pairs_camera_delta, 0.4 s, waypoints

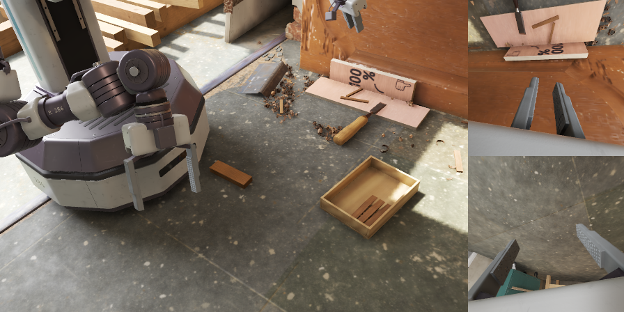R -122 70 780, 13 96 23, 83 -24 50, 104. L 377 -392 1300, 45 51 73, -50 -54 68, 26. Camera 862, -10 -74 -66

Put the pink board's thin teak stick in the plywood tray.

R: position x=+8 y=+74 z=+56 rotation rx=-0.9 ry=+0.6 rz=+0.2 | L: position x=+21 y=+67 z=+64 rotation rx=+0.4 ry=-1.0 rz=-2.5
